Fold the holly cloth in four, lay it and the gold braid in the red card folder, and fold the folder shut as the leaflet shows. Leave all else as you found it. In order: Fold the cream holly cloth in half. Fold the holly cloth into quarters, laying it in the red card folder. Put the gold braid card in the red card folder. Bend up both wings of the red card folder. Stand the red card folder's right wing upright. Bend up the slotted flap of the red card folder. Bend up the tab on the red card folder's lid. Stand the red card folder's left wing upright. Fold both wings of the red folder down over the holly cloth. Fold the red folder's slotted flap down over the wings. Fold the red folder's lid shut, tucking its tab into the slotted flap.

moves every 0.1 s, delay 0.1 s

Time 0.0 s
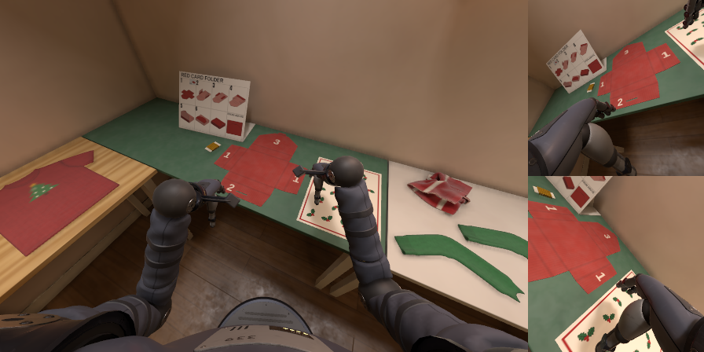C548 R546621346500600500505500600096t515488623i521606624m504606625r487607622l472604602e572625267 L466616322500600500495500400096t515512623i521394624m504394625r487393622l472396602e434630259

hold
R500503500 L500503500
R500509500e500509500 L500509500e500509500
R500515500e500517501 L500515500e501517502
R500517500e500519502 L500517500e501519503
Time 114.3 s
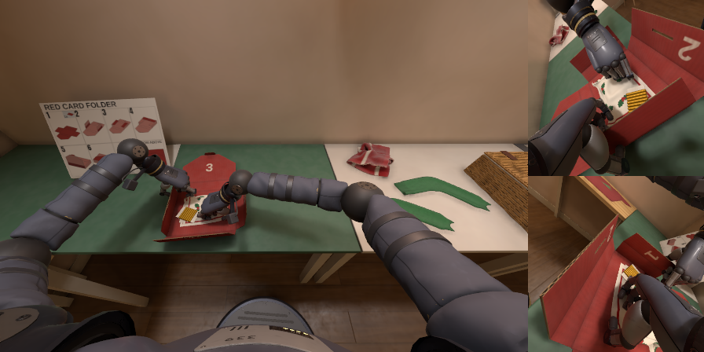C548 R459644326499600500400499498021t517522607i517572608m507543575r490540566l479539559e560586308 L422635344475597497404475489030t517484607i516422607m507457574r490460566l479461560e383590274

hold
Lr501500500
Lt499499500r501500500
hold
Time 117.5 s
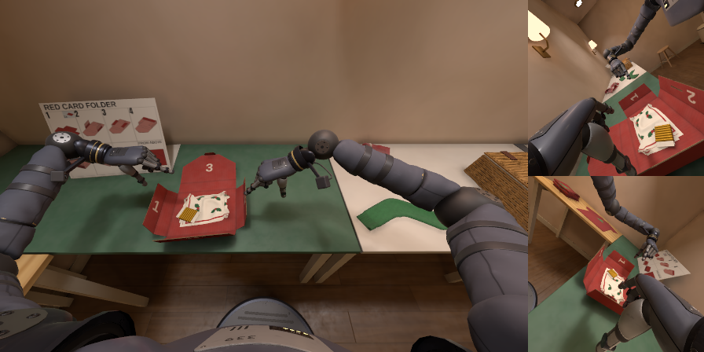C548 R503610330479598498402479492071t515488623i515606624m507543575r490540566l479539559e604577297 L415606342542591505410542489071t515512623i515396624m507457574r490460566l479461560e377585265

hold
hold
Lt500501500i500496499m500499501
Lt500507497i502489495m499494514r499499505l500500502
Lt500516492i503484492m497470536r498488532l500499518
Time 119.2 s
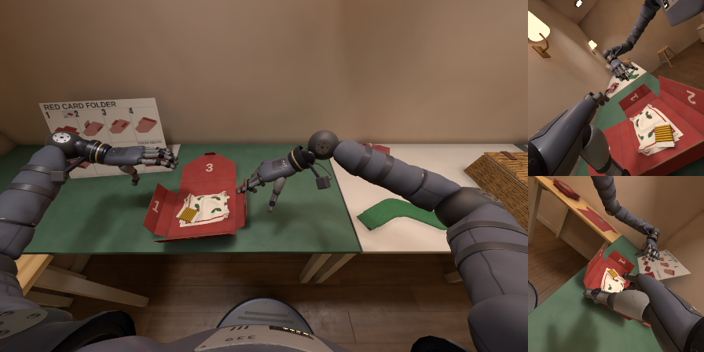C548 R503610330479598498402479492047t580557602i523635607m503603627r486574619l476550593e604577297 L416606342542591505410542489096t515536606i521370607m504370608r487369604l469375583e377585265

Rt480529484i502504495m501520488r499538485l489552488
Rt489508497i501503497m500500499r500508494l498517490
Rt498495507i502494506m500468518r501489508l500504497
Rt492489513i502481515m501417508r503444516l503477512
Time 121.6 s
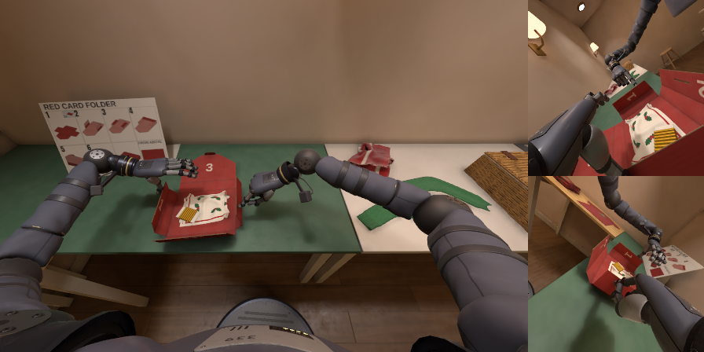C548 R495626332479598498402479492000t532578594i529606624m505541564r490537559l478538555e598585298 L429619344546589505412546490096t515536606i521370607m504370608r487369604l469375583e381594265

R480506498i500505496 L521507502499500509500
R481508498 L520510502499500511500
R484510498i500503496 L518513502499500512500
R486512498i500503497 L516515502499500513500t500500501
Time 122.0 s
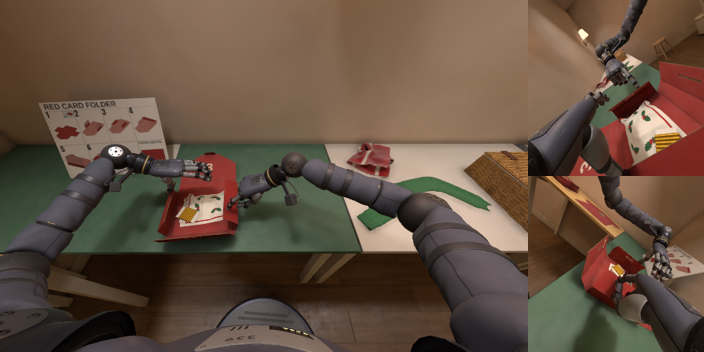C548 R487628331479598498402479492000t532578594i529610621m505541564r490537559l478538555e591587301 L438623345533594503406533489096t515536606i521370607m504370608r487369604l469375583e383594268

R490511498i501503498 L514517501499500515500
R493509499i501505497e494501502 L513519501499500516500
R496506500i501500500 L510518501499500515500
R497504500i500498501 L507515501499500513500
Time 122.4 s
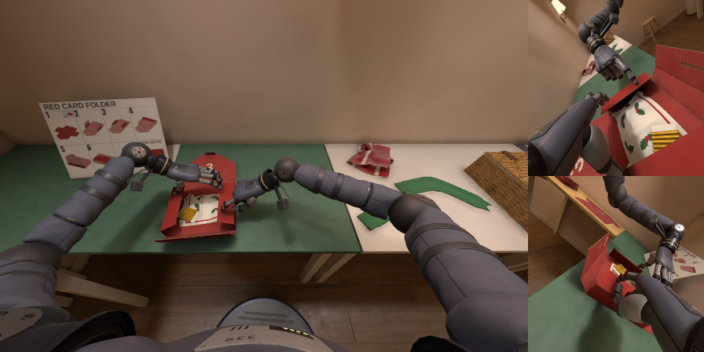C548 R483633330479598498402479492000t532578594i529614618m505541564r490537559l478538555e587589301 L443630345510599501401511489096t515537606i521370607m504370608r487369604l469375583e385594272

Ri500497502 L503510500499500509500
Ri500497502 L501505500
Ri500498502
Ri499498502
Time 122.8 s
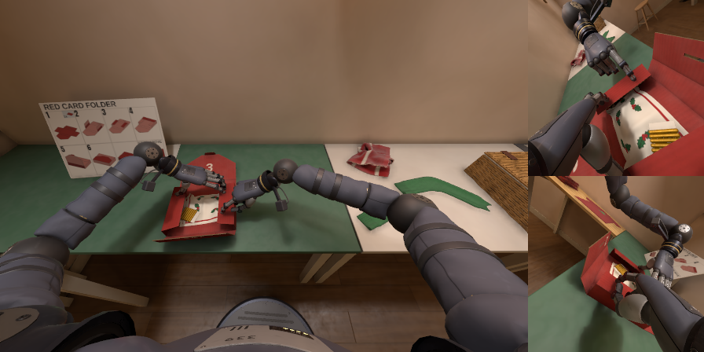C548 R482634330479598498402479492000t532578594i529611620m505541564r490537559l478538555e586589302 L444634346499600500401499488096t515537606i521370607m504369608r487369604l469375583e387594276

Ri500500501 Lt500499500m499501501
R500501500
R500504500
R503504500
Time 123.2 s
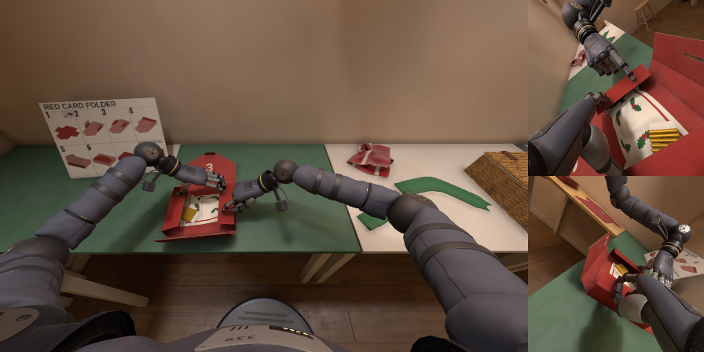C548 R482634330479598498402479492000t532578594i529610621m505541564r490537559l478538555e586589302 L444634346500600500401500489096t515537606i521370607m504369608r487369604l469375583e387594276

R506502501i500499500 L499501499
R506501501
Ri499497501 L499500500m501500500
R501499500
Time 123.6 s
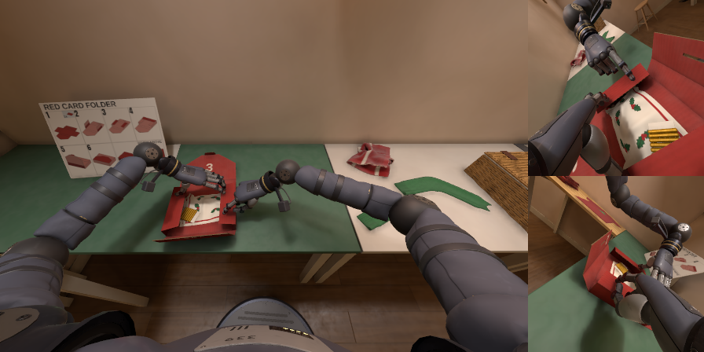C548 R484634330479598498403479492000t532578594i529612620m505541564r490537559l478538555e588589301 L443634345499600500401499489096t515537606i521370607m503369608r487369604l469375583e387594275

R500497500
R501492499503500500500i499497501
R502486497507500501500
R507484491512500501500i501500500
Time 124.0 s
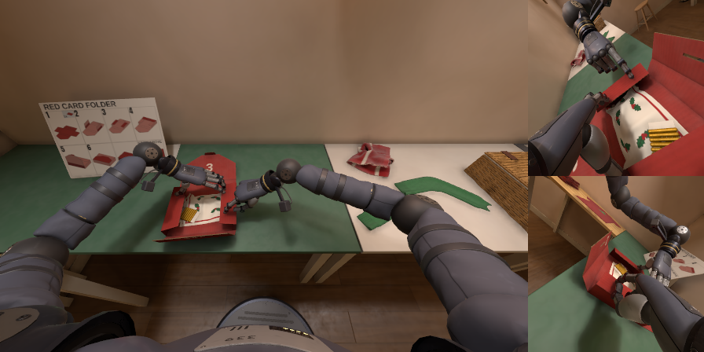C548 R484632330479598501403479492000t532578594i528609622m505541564r490537559l478538555e589589301 L443634345500600500401500489096t515537606i521370607m504369608r487369604l469375583e387594275

R513485484516500501500i501501500 Lt500498502m499501500
R520488476517501501500
R526491470517501500500
R529495465516500500500
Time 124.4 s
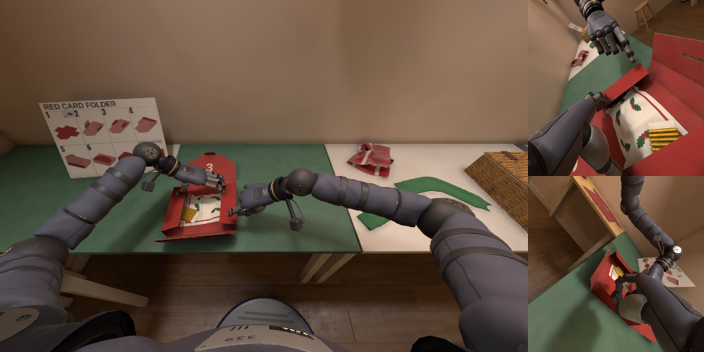C548 R491626323477594524403480488000t532578594i529610621m505541564r490537559l478538555e599586297 L443634345500600500401500489096t515536606i521370607m504369608r487369604l469375583e387594275

R529497463514500500500 Lm499502501
R519500464509500499500
R503504467
R487505476 L499502500m500501501
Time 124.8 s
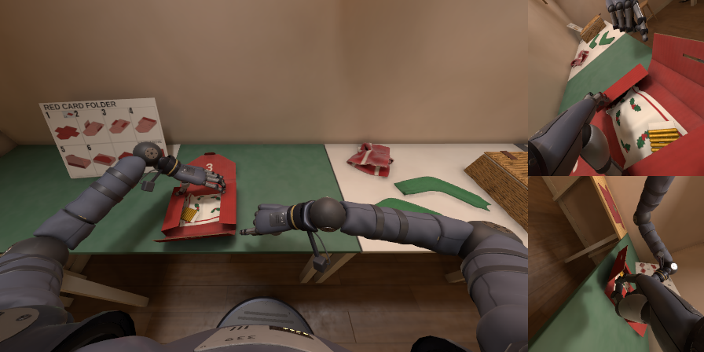C548 R501625309478589540403483485000t532578594i529610622m505541564r490537559l478538555e613588284 L443633345500600500401500489096t515536606i521370607m503370608r487369604l469375583e386594276

R476503486500500500500
R475501495
R479500501
R486499503
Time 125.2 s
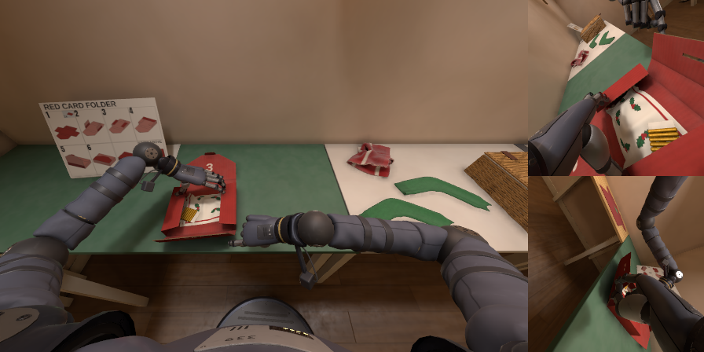C548 R492626303478589540403483485000t532578594i529610622m505541564r490537559l478538555e606595285 L443634345500600500401500489096t515536606i521370607m504369608r487369604l469375583e387594275

hold
Lt501499501
hold
hold
R499499504 Lm500501501
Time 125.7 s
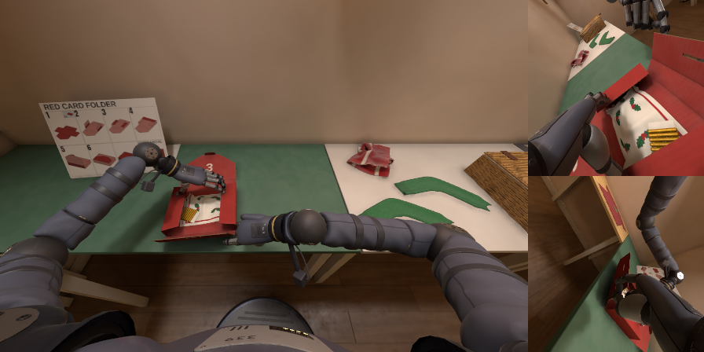C548 R490626304478589540403483485000t532578594i529610622m505541564r490537559l478538555e602597287 L443634345500600500401500489096t515536606i521370607m504370608r487369604l469375583e386594275

R498496509
R497494515
R496494520
R496496524
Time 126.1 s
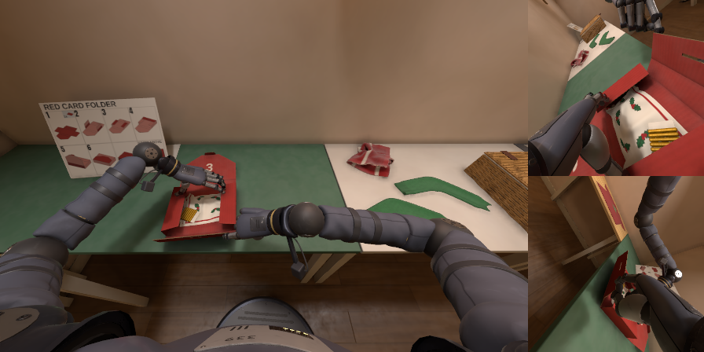C548 R489624308478589540403483485000t532578594i529610622m505541564r490537559l478538555e601595289 L443634345500600500401500489096t515536606i521370607m504370608r487369604l469375583e386594275

R497499525
R498502525 Lm501501501
R498504525i499500500
R498509523
